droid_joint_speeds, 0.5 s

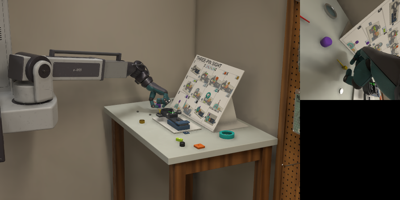R joints -31 80 139 -40 -64 44, 678 244 23, -4 -33 -94, 99 -13 0, 3, tips 17 32 104, 19 64 105, 6 36 86, -9 31 78, -18 32 70. Torso joints 704. Base. Camera -84 -1946 733, 30 91 -28, 95 -31 0

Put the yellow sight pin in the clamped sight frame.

[-0.01, -0.06, 0.019, -0.03, -0.05, 0.14, 0.97, 0.000, 0.000, 0.000, 0.000, 0.000, 0.000, 0.000, 0.000, 0.000, 0.000, 0.000, 0.000, 0.000, 0.000, 0.000, 0.000, 0.000, 0.000, 0.000]
